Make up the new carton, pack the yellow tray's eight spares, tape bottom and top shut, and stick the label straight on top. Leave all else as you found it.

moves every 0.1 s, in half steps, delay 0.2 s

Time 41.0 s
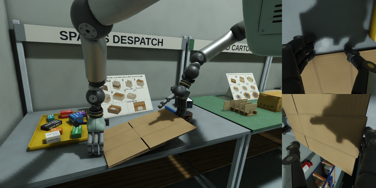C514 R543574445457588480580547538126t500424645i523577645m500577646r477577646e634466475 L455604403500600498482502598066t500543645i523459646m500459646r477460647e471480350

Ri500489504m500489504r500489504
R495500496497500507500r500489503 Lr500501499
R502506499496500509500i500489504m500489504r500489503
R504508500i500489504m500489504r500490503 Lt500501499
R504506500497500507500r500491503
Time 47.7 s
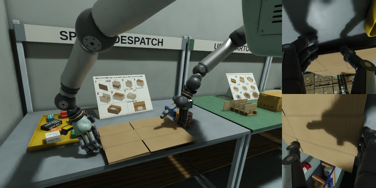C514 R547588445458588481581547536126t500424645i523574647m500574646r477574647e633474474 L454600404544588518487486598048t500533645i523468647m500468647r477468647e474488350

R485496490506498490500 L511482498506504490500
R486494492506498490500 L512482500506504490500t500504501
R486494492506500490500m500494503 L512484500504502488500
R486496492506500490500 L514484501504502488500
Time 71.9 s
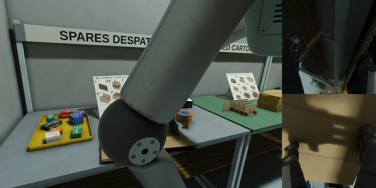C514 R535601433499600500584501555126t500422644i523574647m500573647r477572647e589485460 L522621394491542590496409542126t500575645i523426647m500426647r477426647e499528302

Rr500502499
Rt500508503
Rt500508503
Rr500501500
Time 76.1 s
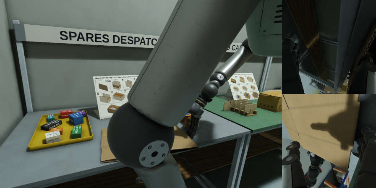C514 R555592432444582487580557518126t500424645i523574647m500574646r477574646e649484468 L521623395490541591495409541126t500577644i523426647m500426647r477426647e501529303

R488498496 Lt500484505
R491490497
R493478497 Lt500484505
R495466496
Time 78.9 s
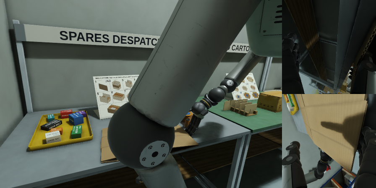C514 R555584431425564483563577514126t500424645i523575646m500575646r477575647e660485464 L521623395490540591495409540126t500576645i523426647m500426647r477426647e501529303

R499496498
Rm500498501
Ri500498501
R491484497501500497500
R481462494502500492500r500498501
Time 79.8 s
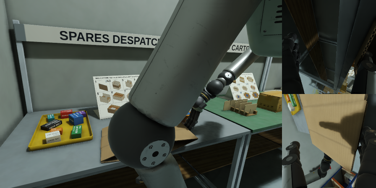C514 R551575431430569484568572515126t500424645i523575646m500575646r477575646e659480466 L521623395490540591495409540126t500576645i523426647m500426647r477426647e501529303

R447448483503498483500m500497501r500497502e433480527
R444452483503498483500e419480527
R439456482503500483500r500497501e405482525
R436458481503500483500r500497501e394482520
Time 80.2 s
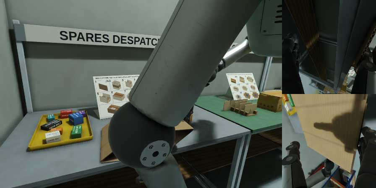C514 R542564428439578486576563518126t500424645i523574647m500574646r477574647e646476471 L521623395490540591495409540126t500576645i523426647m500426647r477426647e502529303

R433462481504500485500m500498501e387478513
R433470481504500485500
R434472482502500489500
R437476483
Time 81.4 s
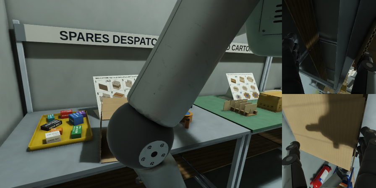C514 R512552421451587489584550520126t500424645i523574647m500574647r477574647e606470472 L521623395490540591495409540126t500576645i523426647m500426647r477426647e501529303

R528502505
R564508514
R588516522501500504500
R594524523498500508500
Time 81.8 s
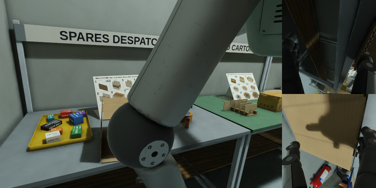C514 R515552422451587489584550520126t500424645i523574647m500574647r477574647e612471473 L521623395490540591495409540126t500576645i523426647m500426647r477426647e501529303

R592536521496500515500
R585544521495500521500i500501500
R580550520495500521500m500500499e629516476
R570552517496500519500e604514471
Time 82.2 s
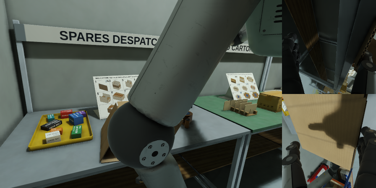C514 R535558427444582487580557519126t500424645i523574647m500574647r477574647e641475472 L521623395490541591495409540126t500576645i523426647m500426647r477426647e501529303

R562554515496500519500i500499500e583512472
R558552513496500519500m500501500
R558542513497500517500 L501498494
R562530513498500511500 L498482490
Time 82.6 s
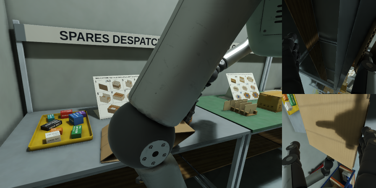C514 R550570430433573484571569517126t500424645i523574647m500574646r477574647e660478466 L521623395490541591495409540126t500576645i523426647m500426647r477426647e501529303

R543496509502502499500 L502478467
R516456499503502486500 L508484438t500488503e481484469
R495428493504500478500 L513490420t500494502
R490422492505500475500 L511492417t500499500
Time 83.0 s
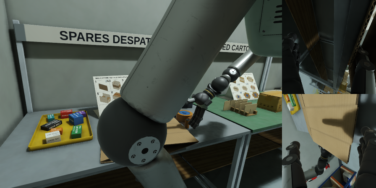C514 R561572433431570484569571516126t500424645i523574647m500575646r477574647e668474464 L522619391490542590495409542120t500564649i523426647m500426647r477426647e497526299

R490420492506500477500 L511494442t500503499
R492422496506498477500 L506496477t500510497
R497444499505500482500 Lt500513496
R498476501 Lt500511496
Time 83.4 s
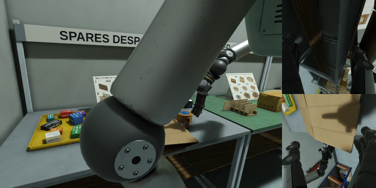C514 R559556432443581487579558518126t500424645i523574647m500575646r477574647e665467467 L524618377490542590495409542119t500563649i523426647m500426647r477426647e496525292

R499494498501500497500 Lt500507497
R501498497 Lt500504498
hold
hold
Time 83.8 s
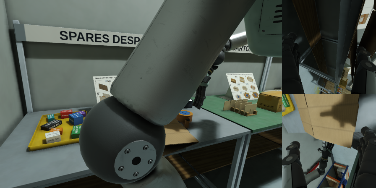C514 R559551432448585488583553519126t500424645i523574647m500575646r477574647e662466468 L524618377490542590495409542126t500574646i523426647m500426647r477426647e496525292

hold
R499500498
hold
hold
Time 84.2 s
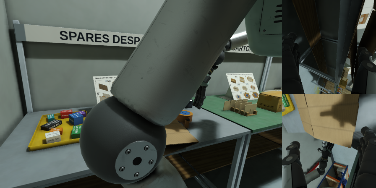C514 R559551432448585488583553519126t500424645i523574647m500575646r477574647e662466469 L524618377490542590495409542126t500575645i523426647m500426647r477426647e496525292

L497488499t500499500i500501500m500501500
L496478501497500499500t500496500i500504500m500504500r500504500
R501498497 L496476501496502501500t500492500i500508500m500508500r500508500
L497476502496502501500t500490500i500510500m500510500r500510500
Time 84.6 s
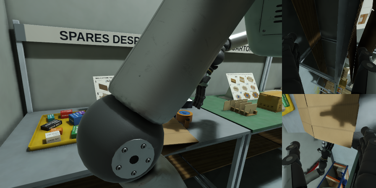C514 R559551432448585488583553519126t500424645i523574647m500575646r477574647e662466469 L523615377490543590495410543126t500574645i523427647m500428647r477427647e494523292

L495474503497500499500t500490499i500510499m500510499r500510499
L497474502497502499500t500491499i500510499m500510499r500510499
L498474504497502499500t500493499i500510499m500510499r500510499
L497474502494500499500t500494500i500511500m500510500r500510500
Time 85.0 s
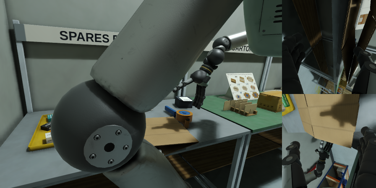C514 R559551432448585488583553519126t500424645i523574647m500575646r477574647e662466469 L522610378491546588496411546104t500562645i523440647m500441647r477441647e489519290

L497474502t500494500i500511500m500511500r500510500
L496474501497502499500t500493500i500512500m500511500r500511500
L497474502497502499500t500492500i500512500m500512500r500512500e477478502
L497474502496502501500t500491500i500512500m500512500r500512500
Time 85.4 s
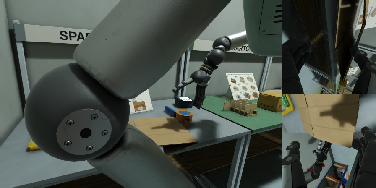C514 R559551432448585488583553519126t500424645i523574647m500575646r477574647e662466469 L521604379492549587496413549085t500556645i523453646m500453647r477453647e484514289

L497474502t500490500i500512500m500512500r500512500
L497474502497502499500t500490500i500512500m500512500r500512500
L497474502496502498500t500490500i500512500m500512500r500512500
L498474504496500498500t500490500i500506500m500510500r500510500
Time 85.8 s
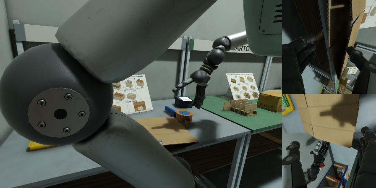C514 R559551432448585488583553519126t500424645i523574647m500575646r477574647e662466469 L520599380493551586496414551062t500546645i523467646m500467647r477467647e480510288

L495476503496500501500t500490500i500505500m500505500r500505500
L496476508496502501500t500489500i500504500m500503500r500504500
L493480522494500499500t500488500i500503500
L492486535493500500500t500498500i500501500m500502500
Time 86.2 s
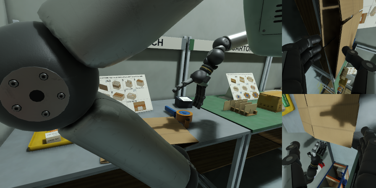C514 R559551432448585488583553519126t500424645i523574647m500575646r477574647e662466469 L519594381494554584496416554042t500535645i523475646m500476647r477475647e477506287

L495492525t500489497i500507498m500507498r500507498
L498498508t500498500i500501500m500501500r500501500
Lt500495500m500499500r500499500
Lt500494499i500501500m500501500r500501500
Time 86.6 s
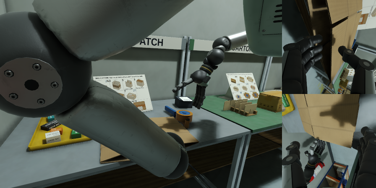C514 R558551432448585488583553519126t500424645i523574647m500575646r477574647e662466469 L518592386494557582496418557029t500527644i523480645m500480646r477480646e475505290

Lt500485495i500507498m500507498r500507498
Lt500499501i500498501m500499501r500498501
hold
Lm500495501r500495501
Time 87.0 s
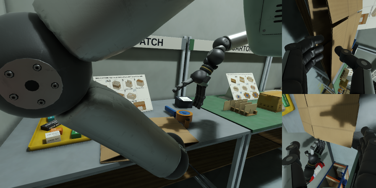C514 R559551432448585488583553519126t500424645i523574647m500575646r477574647e662466469 L518592386494557582496418557018t500518642i523482645m500482645r477482645e475505290

Lt500504501i500498500
hold
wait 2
L494506516
L490512534
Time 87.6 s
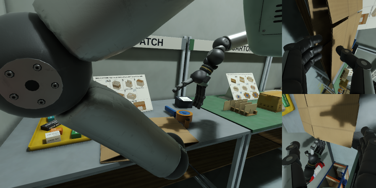C514 R559551432448585488583553519126t500424645i523574647m500575646r477574647e662466469 L518592386494557582496418557030t500525645i523477646m500477646r477477646e475505290

L490510538
L493504532
L495502528
L497500524t500498500i500501500m500501500r500501500e494500523
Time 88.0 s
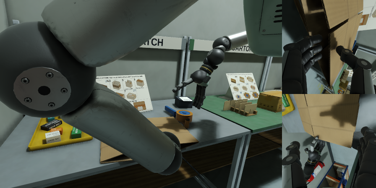C514 R558551432448585488583553519126t500424645i523574647m500575646r477574647e662466469 L516595393494557582496418557030t500525645i523477646m500477646r477477646e475506294

L497498514t500495500i500504500m500504500r500505500
hold
Lt500495500i500504500m500504500r500505500
Lt500495500i500505500m500504500r500505500
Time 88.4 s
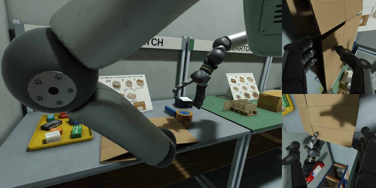C514 R559551432448585488583553519126t500424645i523574647m500575646r477574647e662466469 L515595397494557582496418557026t500522645i523479646m500479646r477480646e475507298

Lt500495500m500504500r500505500
Lt500495500i500505500m500504500r500505500
Lt500495500i500505500m500504500r500505500
Lt500495500i500505500m500504500r500505500
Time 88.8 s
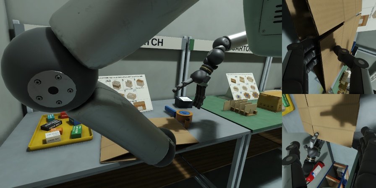C514 R559551432448585488583553519126t500424645i523574647m500575646r477574647e662466469 L515595397494557582496418557016t500517645i523484646m500484646r477485646e475507298

Lt500495500i500505500m500504500r500505500
Lt500495500i500505500m500505500r500505500
Lt500495500i500505500r500505500
Lt500500499i500500499m500505500r500500499
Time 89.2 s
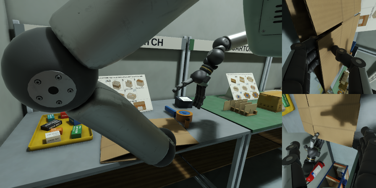C514 R559551432448585488583553519126t500424645i523574647m500575646r477574647e662466469 L515595397494557582496418557007t500512645i523489647m500488646r477490647e475507298

Lt500498499i500501499m500501500r500502499
R503496501499502498500t500502500i500498500m500499500r500498500 Lt500487494i500507497m500505498r500507497
R510484508494512495500t500505500i500495500m500495500r500495500 Lt500477488i500513495m500510495r500513495
R516472516487524492500t500508500i500492500m500492501r500492500 L502492499497500499500t500470482i500517493m500515493r500517493
R519466521484530491500t500510499i500490499m500490500r500490499 L499450506483498497500r500517492
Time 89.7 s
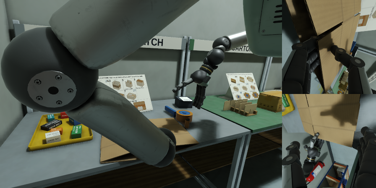C514 R559550433449585488584552517126t500425645i523572647m500574646r477573647e662465469 L515595397494557582496418557002t500510645i523491646m500491647r477492647e475507298

R519466521486530490500t500510500i500490500m500490500r500490500 L496406515472496495500m500514493
R517472517486526490500t500508500i500490500m500489500r500490500 L495400521472496498500t500474484i500516492
R513476515490522492500t500507500i500490500m500489500r500489500 L495416521474496498500m500515493e457432532
R512478514491518494500t500506500i500489500m500489500r500489500 L495426521476498497500e457424557
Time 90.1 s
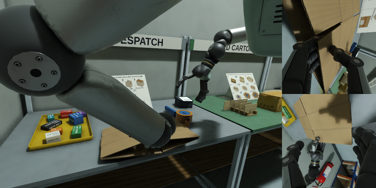C514 R563544437452587490588547493107t500437645i523560647m500561647r477561647e666461467 L514582399494567574493426567000t500508644i523491647m500492646r477493647e468496298

R512480511491516494500t500506499i500489500m500489500r500489500 L494430523476498497500e460418579
R512482511493516493500t500507499i500488500m500489500r500489500 L493436525476498497500e469418595
R511480509494516495500t500508499i500488500m500489500r500489500 L488438525476496497500e479414607
R510478510492518496500t500509500i500488500m500489500r500488500 L487438526473496497500e491406616
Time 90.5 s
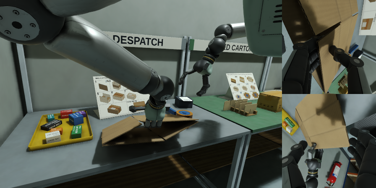C514 R565539441455589490588542477087t500443645i523548647m500548647r477548647e668458467 L513567404494579561491438578000t500508644i523492646m500492646r477493647e460480312

R515474514490524492500t500510500i500488500m500488500r500488500 L481424543468496496500e507398626
R518470519489530491500t500510500i500489500m500488500r500489500 L474408557459494497500e520392630
R519466521488532489500t500510500i500495500m500495500r500495500 L469404570453494496500e535400624
R519466521486530490500t500510500i500496500m500495500r500495500e498494501 L467410579455492495500e548412615
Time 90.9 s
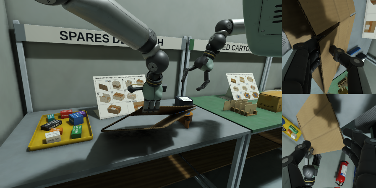C514 R568534444458590491585535460065t500453645i523534647m500535647r477534647e670456466 L509552412495589544488455589000t500508644i523492646m500492646r477493646e460459336

R518466519489530491500t500511500e502482496 L468428580457492494500e567412614
R517468517489530491500t500507500i500499500m500499500r500499500 L470444579458494492500e587410618
R517466517490530492500t500506499i500496499m500495499r500496499 L470460572464496493500e600428613
R520468518489530491500t500501500i500499500m500499500r500499500 L472474565469496494500e606460604
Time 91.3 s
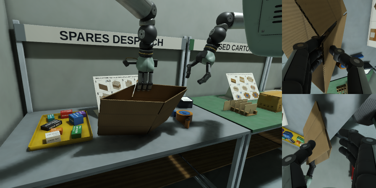C514 R572527449463593492574525438048t500464645i523529647m500529647r477528647e671452465 L502536429498599512482487598000t500508644i523492646m500493646r477494646e473440361

R512476511493522493500t500503500 L482492544481496496500e579492572
Rt500505500i500498500m500498500r500498500 L491506518e537506533
R498498494t500514497i500494498m500494498r500494498 L494516502
Rt500501500i500501500m500501500r500501500 L494516499
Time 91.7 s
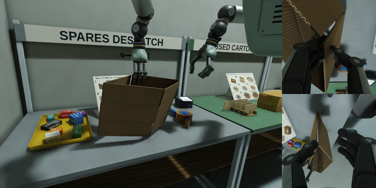C514 R576522453466594493562516424043t500467645i523527647m500528647r477527647e672450465 L498533441502600493479508597000t500508644i523492646m500493646r477494646e489435375

Rt500499500 L497518509503500501500
Rt500496501m500504501 L497520524504500502500
L493520536
L491518543
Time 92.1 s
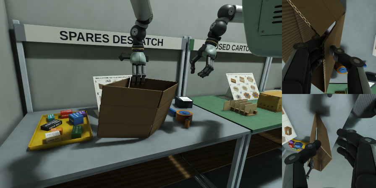C514 R575522453467594493563517424038t500472644i523527646m500527647r477527647e672450464 L497537443501600494479506598000t500508644i523492646m500493646r477494646e491439378

L491516540
L492512527503500501500
L495506513
hold
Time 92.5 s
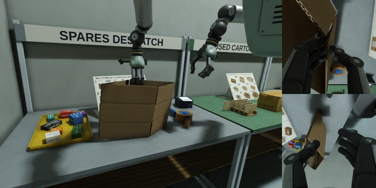C514 R576522453466594493563516424040t500471645i523528647m500528647r477528647e672450465 L495541453501600494479506598000t500508644i523492646m500493645r477494646e501445385

hold
L501500494
R498498497
R463506496496494498500
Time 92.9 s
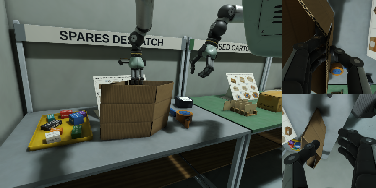C514 R575522453466594493563517424040t500471645i523528647m500528647r477528647e672450465 L495542454502600495479505598000t500508644i523492646m500493645r477494646e502445386

R418516494492488496500
R389524492489486495500
R384524491488486494500
R388524490489484495500
